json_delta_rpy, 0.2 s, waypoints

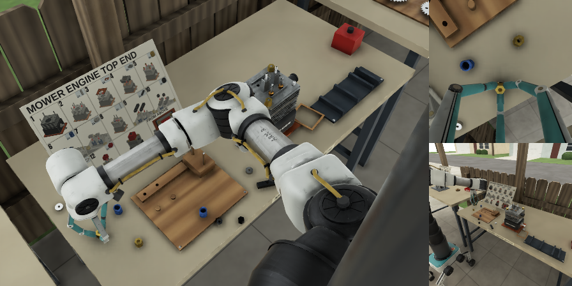R 551 -73 27, 0 0 -100, -35 94 0, 14, tips 0 -14 199, 11 7 199, -12 7 199. Base. Camera 8 103 1024, 40 -48 -79, -77 -64 0

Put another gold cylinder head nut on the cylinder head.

{"arm": {"position": {"x": -0.3, "y": -0.1, "z": 8.9}, "rotation": {"roll": 0.0, "pitch": 0.1, "yaw": 0.0}, "grip": 0.00, "thumb": {"thumb_x": 0.0, "thumb_y": 8.0, "thumb_z": -2.6}, "index": {"index_x": -10.5, "index_y": -6.5, "index_z": -4.0}, "middle": {"middle_x": 11.0, "middle_y": -6.0, "middle_z": -4.0}}, "base": {"forward": 0.1, "left": -0.1, "turn_left": 0.0}}
